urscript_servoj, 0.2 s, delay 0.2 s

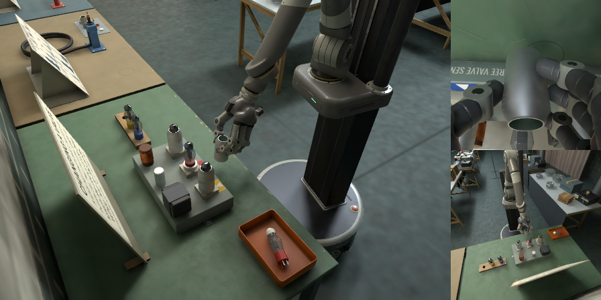R joints -29 15 -11 135 -52 2 -31, 546 150 108, 49 10 -87, -19 98 1, 45, tips 0 -35 175, 30 19 178, 0 34 178, -30 20 178. Torso joints 736. Base. Camera 875 965 880, -28 -68 -67, -93 37 1
servoj([-0.5057, 0.2616, -0.1849, 2.3510, -0.9022, 0.0265, -0.5397])
rq_move(179)
set_thumb([0.000, -0.035, 0.175])
set_index([0.030, 0.019, 0.178])
set_middle([0.000, 0.034, 0.178])
set_ring([-0.030, 0.020, 0.178])
set_torso([0.736])
set_base([0.000, 0.000, 0.0000])

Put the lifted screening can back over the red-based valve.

servoj([-0.1528, 0.1958, 0.1892, 2.3133, -0.7314, 0.1733, -0.8215])
rq_move(204)
set_thumb([0.000, -0.019, 0.171])
set_index([0.030, 0.011, 0.175])
set_middle([0.000, 0.024, 0.176])
set_ring([-0.030, 0.011, 0.175])
set_base([0.000, 0.000, -0.0001])
